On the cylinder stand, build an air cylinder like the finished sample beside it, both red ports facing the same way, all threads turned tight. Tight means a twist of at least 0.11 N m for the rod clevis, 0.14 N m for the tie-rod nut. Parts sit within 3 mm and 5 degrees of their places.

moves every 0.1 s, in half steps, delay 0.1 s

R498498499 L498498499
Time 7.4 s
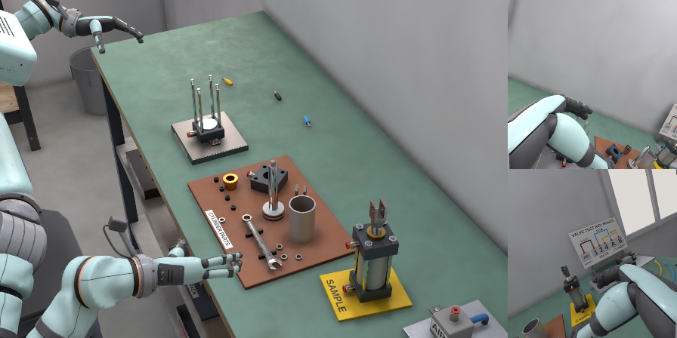C538 R472701459539539584591496459081t513490603i518589604m503590605e387730395 L415688611562530427425497434081t513510603i518411604m503411605e312718645

R498494499 L497494498
R497484498e492478493 L497484498e489478498
R495474497501500498500e487460490 L497474498501500498500e482458494
R495466497e487452490 L494466499e481448493
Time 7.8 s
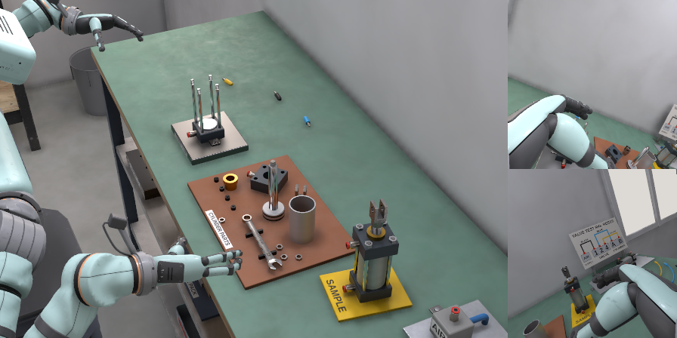C538 R472699459539539584591496459081t513490603i518589604m503590605e386728394 L415685611562530427425497434081t513510603i518411604m503411605e312715645

R495460497e493446489 L494460499e482442494
R497454498e497442489 L497452498e484434495
R498448499e503438488 L498448499e487428495
R500454500e501448491 L498454499e489438496
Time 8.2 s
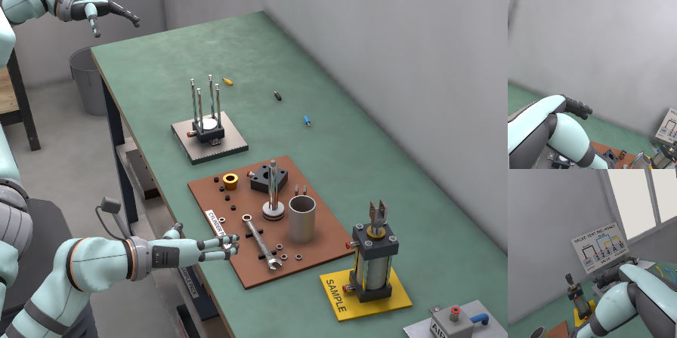C538 R472690458539538584591495459081t513490603i518589604m503590605e384716392 L414676611562530427425497434081t513510603i518411604m503411605e308702644

R497458501e500454493 L498458499e490446494
R498456499e500452493 L498456499e490442494
R498458499e500452493 L498458499e490442494
R498458499e500452493 L497458501e490440494
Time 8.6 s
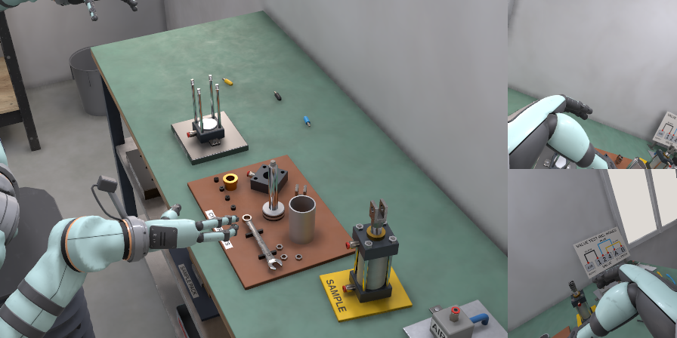C538 R472680459539538584591495460081t513490603i518589604m503590605e385704390 L414666610562530427425497434081t513510603i518411604m503411605e305688643

R498460499e501456494 L497460501e490448494
R500466500e502464497 L500464500e495456497
R500462500e500460496 L500462500e495450497
R500458500e500456496 L500460500e491446495
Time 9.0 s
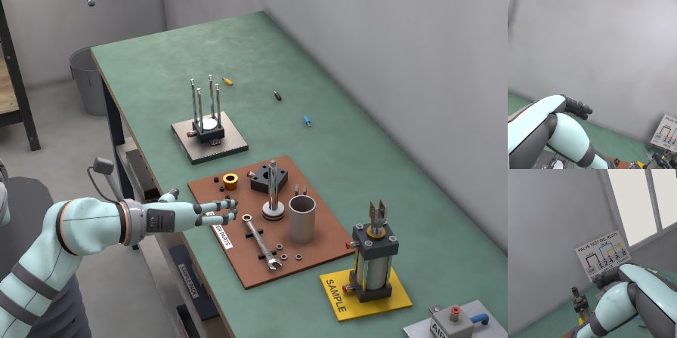C538 R472673458539538584591495460081t513490603i518589604m503590605e385695388 L414659610562530427425497434081t513510603i518411604m503411605e304677642

R498458499e500456496 L498460499e493444496
R498456499e500454496 L498456499e493442496
R498460499e502458497 L499460502e495446497
R499466502e501466498 L499466502e495456497
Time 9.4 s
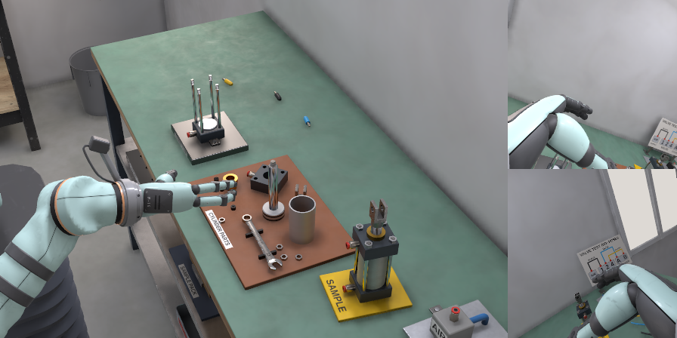C538 R472663458539538584591495459081t513490603i518589604m503590605e385684387 L414649610562530427425497434081t513510603i518411604m503411605e302664641

R501462503e501460498 L500462500e497452498
R500454500e502452497 L502454501e497442498
R500460500e501460498 L500462500e497450498
R500460500e501460498 L500460500e497450498
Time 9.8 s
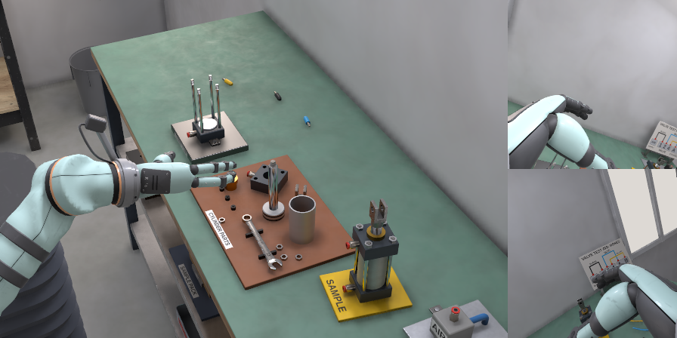C538 R472654459539538584591495459081t513490603i518589604m503590605e385675387 L414641611562530427425497434081t513510603i518411604m503411605e301653640

R500456500e501456498 L500456500e497444498
R500458500e501456498 L499458502e495444497
R500462500e501460498 L499462502e497448498
R500466500499500502500e500464500 L500466500499500502500e497454498
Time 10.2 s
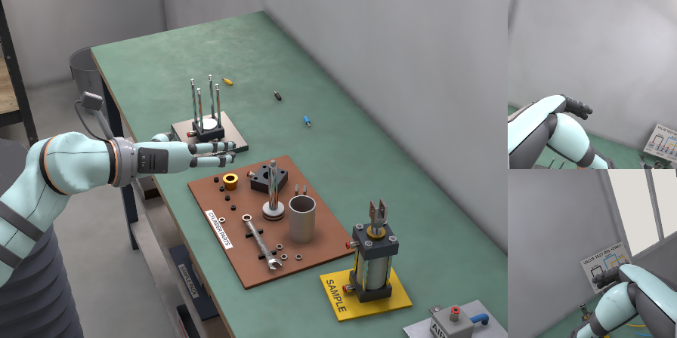C538 R472646459539538584591495459081t513490603i518589604m503590605e386666387 L414632611562530427425497434081t513510603i518411604m503411605e300641639

R500472500e497468501 L500472500e497456498
R500482500e497478501 L502482501e497466498
R499492502 Le497480498
R500496500
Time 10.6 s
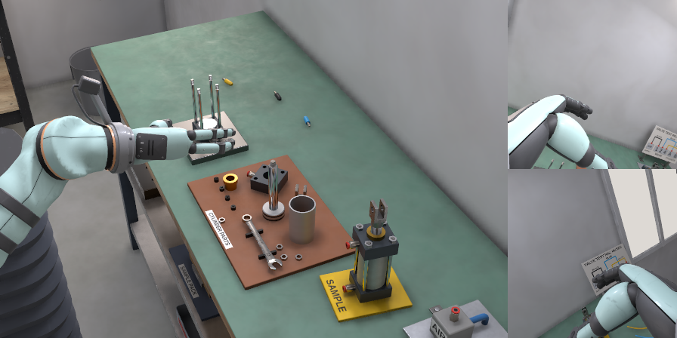C538 R472641459539539584591496460081t513490603i518589604m503590605e385659387 L415627611562530427425496434081t513510603i518411604m503411605e299632639

hold
hold
hold
hold
B503496498
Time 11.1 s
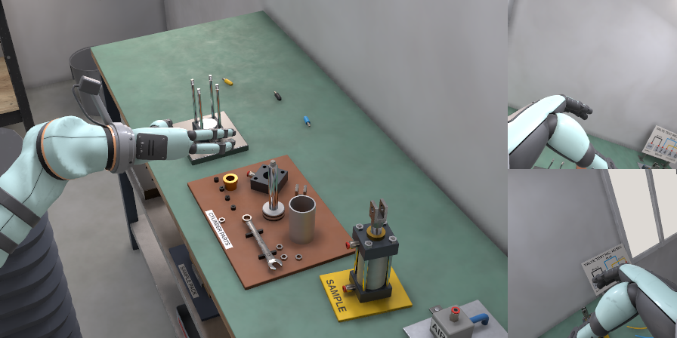C538 R472641459539539584591496459081t513490603i518589604m503590605e385659387 L415627611562530427425496434081t513510603i518411604m503411605e299631639

B508487493
B514476487
L515496490 B519466482
B524458478
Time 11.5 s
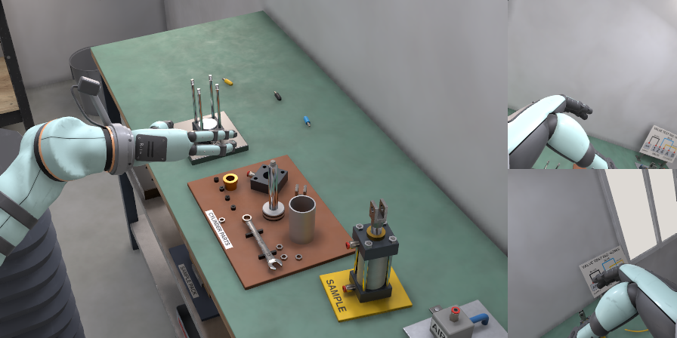C538 R474639454541539583590495458081t513490603i518589604m503590605e388659382 L420627608561529426423497436081t513510603i518411604m503411605e308631636

B528451475
B530448473
B531446472
B530448472
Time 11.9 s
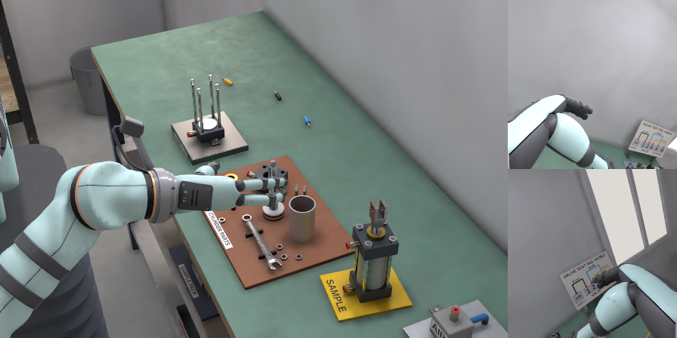C538 R492641429547539579587496451081t513490603i518589604m503590605e398659366 L450627586555530422419496442081t513510603i518411604m503411605e337630625

B528451474
B525456477
B521463480
B516472485
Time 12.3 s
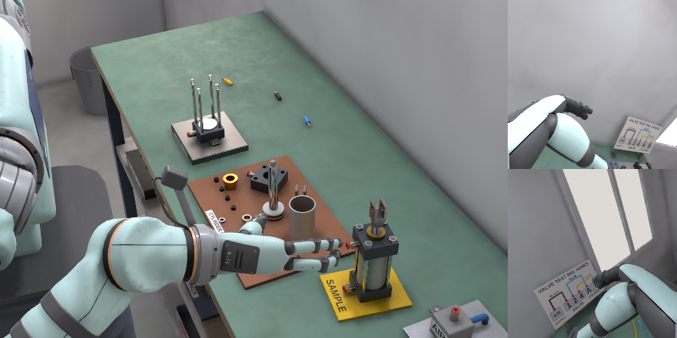C538 R505641406552539576583496445081t513490603i518589604m503590605e407659348 L474627566549530418415496448081t513510603i518411604m503411605e367631611

B510483491
B504493496
hold
hold
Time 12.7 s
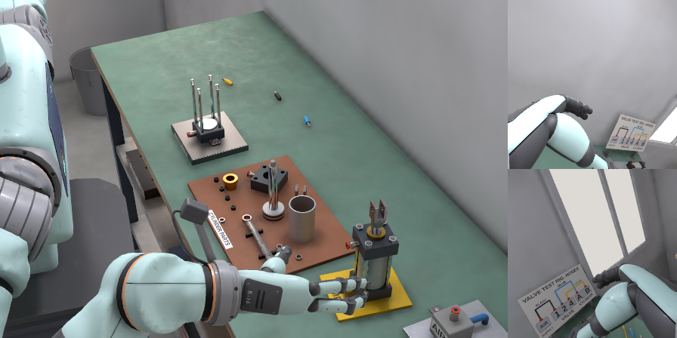C538 R511642392555539574581497441081t513490603i518589604m503590605e410659341 L487627552545530416413496451081t513510603i518411604m503411605e378631605

hold
hold
hold
hold
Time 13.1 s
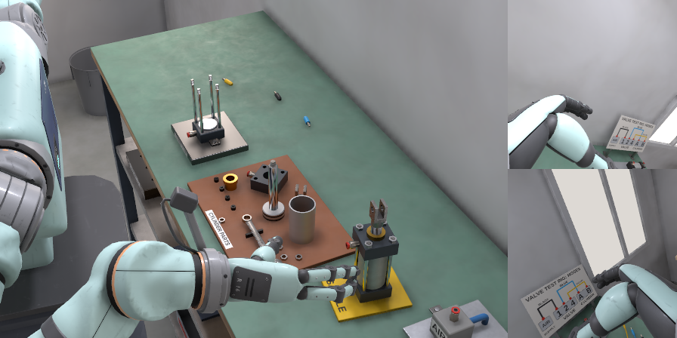C538 R509640394555539574581496441081t513490603i518589604m503590605e410659341 L484627555546529416413496451081t513510603i518411604m503411605e378631606

hold
hold
hold
hold
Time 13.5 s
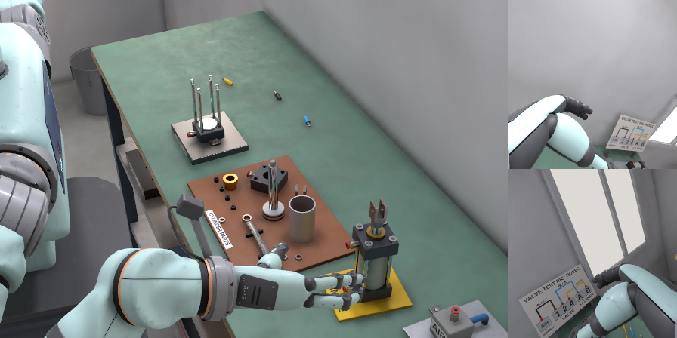C538 R510641393555539574581496441081t513490603i518589604m503590605e410659341 L486627554545530416413496451081t513510603i518411604m503411605e378631605

Le515544506
Re500498500 Le533590510
Le545604503
Le555604493
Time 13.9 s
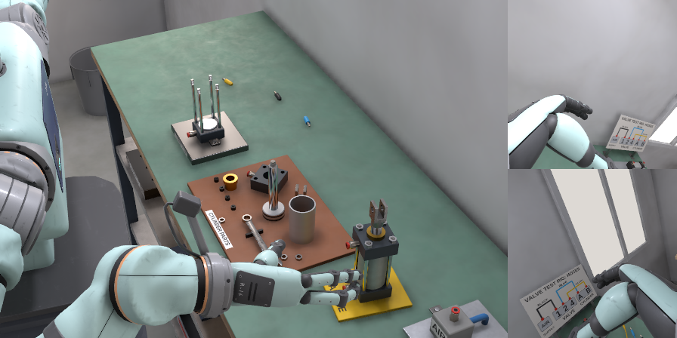C538 R509641393555539574581496441081t513490603i518589604m503590605e410659341 L485627554545530416413496452081t513510603i518411604m503411605e382641607

Le560598484
Le563592476
Le568586468
Le573578459
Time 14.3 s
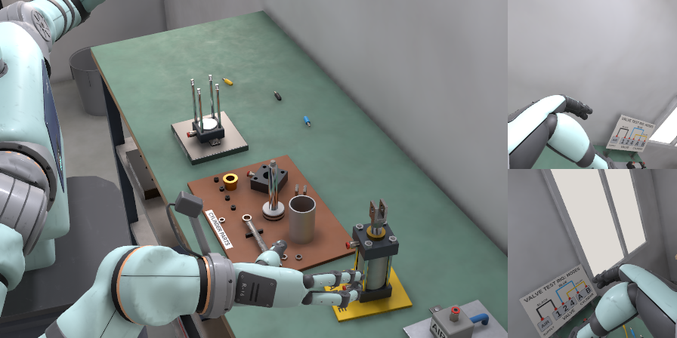C538 R510641393555539574581496441081t513490603i518589604m503590605e410659341 L485627554545530416413496451081t513510603i518411604m503411605e394663603

Le577570452
Le574558448
Le548532466
hold
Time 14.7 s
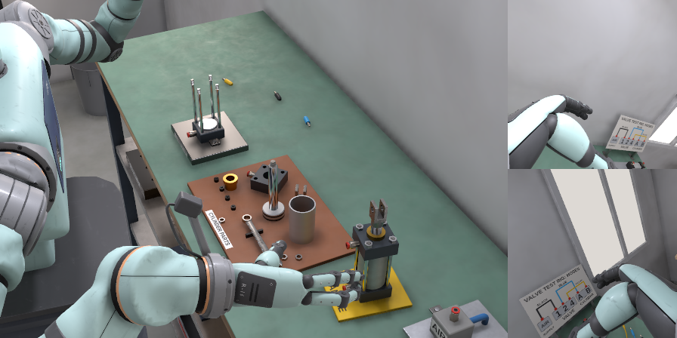C538 R510641393555539574581496441081t513490603i518589604m503590605e410659341 L485627554545529416413496452081t513510603i518411604m503411605e411679593

hold
hold
R499496502 L499498502
R503498502 L503498502 B498500500
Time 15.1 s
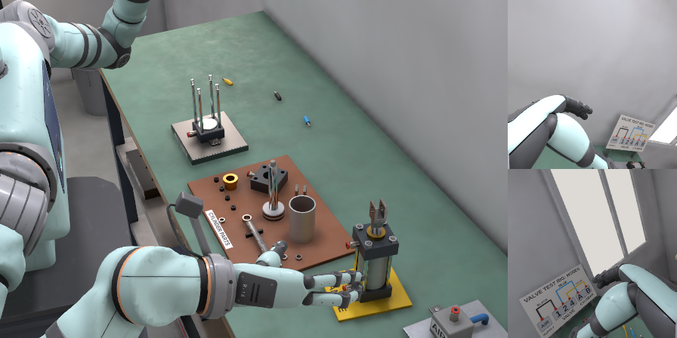C538 R510641393555539574581496441081t513490603i518589604m503590605e410659341 L485627554545530416413496452081t513510603i518411604m503411605e413680591

R510498503 L510498503 B495500500
R514496504 L511496504 B492500500
R514496504 L514496504 B490500500
R516496505 L516496505 B488500500
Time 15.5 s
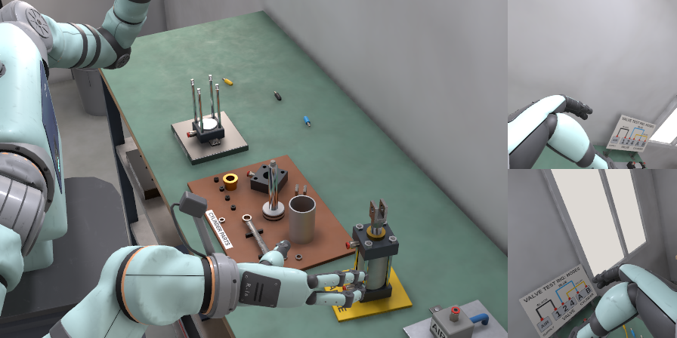C538 R511641394555539574581496441081t513490603i518589604m503590605e410658340 L486627554545530416413496452081t513510603i518411604m503411605e412679591

R519496507 L521496508e522500490 B486500500
R523496509 L525496508e523500488 B486500500
R525496508 L524498507e519498491 B486500500
R525498508 L524498507e518496492 B486500500
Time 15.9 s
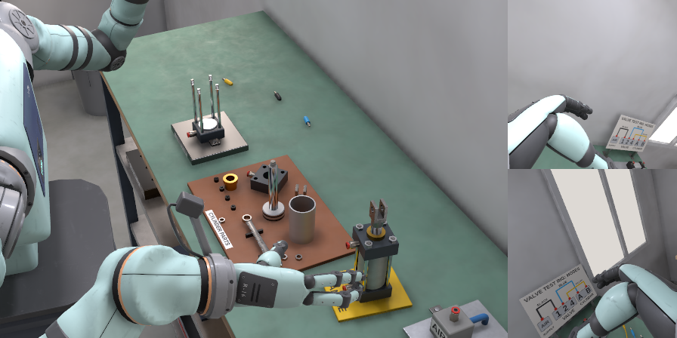C538 R510641393555539574581496441081t513490603i518589604m503590605e410655338 L486627554545530416413496452081t513510603i518411604m503411605e411679587

R522498506 L523498509 B488500500
R518496506 L518496506 B490500500
R515496506 L516498505 B492500500
R509498505 L510498503 B494500500
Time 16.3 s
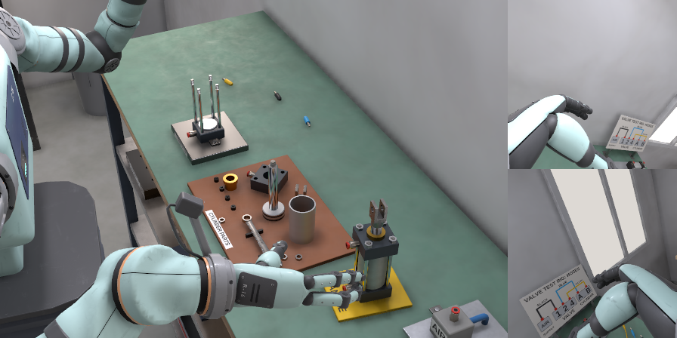C538 R510641393555539574581496441081t513490603i518589604m503590605e410653337 L486627554545530416413496452081t513510603i518411604m503411605e409678585

R503498502 L504498505
L501498503
hold
hold
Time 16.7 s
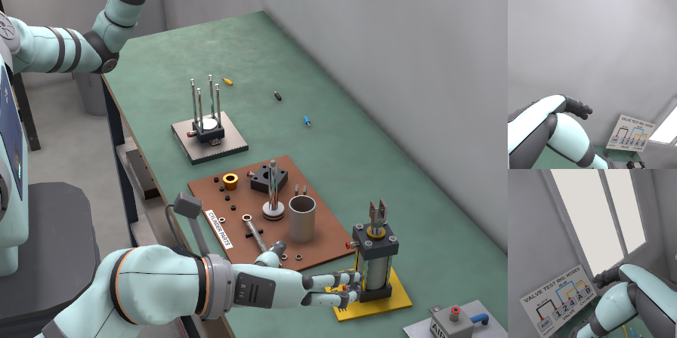C538 R510641393555539574581496441081t513490603i518589604m503590605e409652336 L485627554545530416413496452081t513510603i518411604m503411605e408678584

R499496502
hold
hold
hold
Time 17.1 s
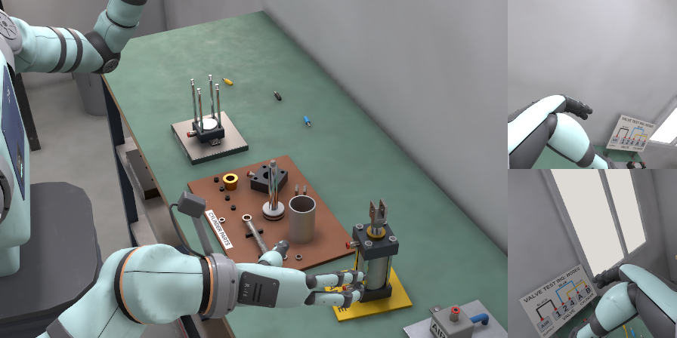C538 R511641393555539574581496441081t513490603i518589604m503590605e410652336 L486627554545530416413496451081t513510603i518411604m503411605e408678584

hold
hold
L501514494502494501500t500497501i500503501m500504500
L504534486501488503500t500495501i500505501m500505500
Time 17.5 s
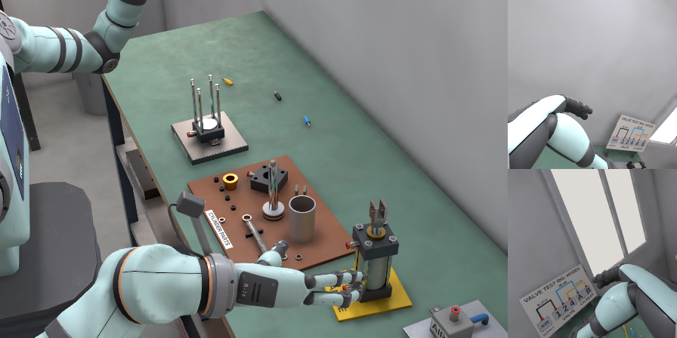C538 R510641393555539574581496441081t513490603i518589604m503590605e410652336 L486627554545530416413496451081t513510603i518411604m503411605e408678584

L505558475502482504500m500505500
L508578467506478506500t500495500i500505500m500505500e486558461
L510588464505474507500t500490501i500506501e486564448
L513592461505472507500t500498500i500502500m500502500e483564442
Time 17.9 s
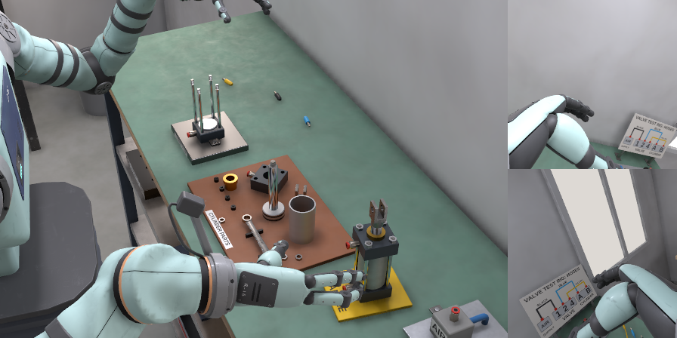C538 R510641393555539574581496441081t513490603i518589604m503590605e410652336 L489643548557534425422495438074t513504604i518418605m503417605e405687578

L513592461505472507500e483562434
L512592463505472507500
L512592463507472509500
L512594463508472507500
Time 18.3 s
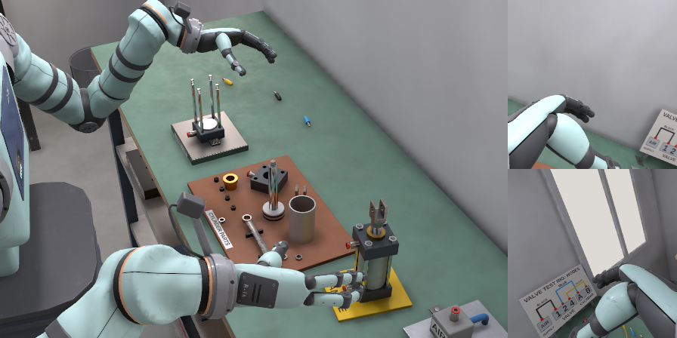C538 R510641393555539574581496441081t513490603i518589604m503590605e410652336 L492664540569540440437493423071t513502605i518419605m504418605e401701564

L512594463506470506500
L513592466505470507500e477532433
L513594466505472507500e482518459
L511596469505472507500e486510476
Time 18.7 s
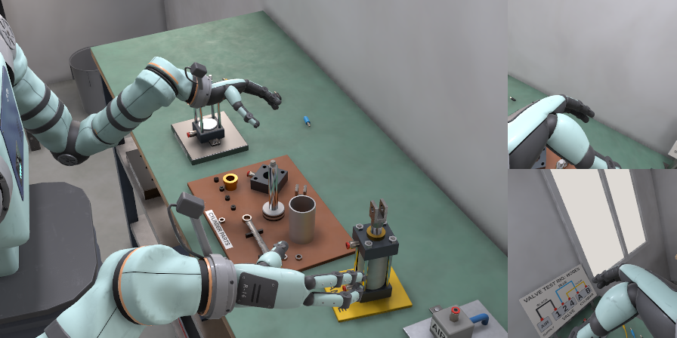C538 R510641393555539574581496441081t513490603i518589604m503590605e410652336 L496684533578545456454494412072t513503604i518419605m504418605e396710548

L507596476507470509500e495506485
L506598482507470509500e498506476
L505600487505472507500e496510459
L502598489505472507500e497510450
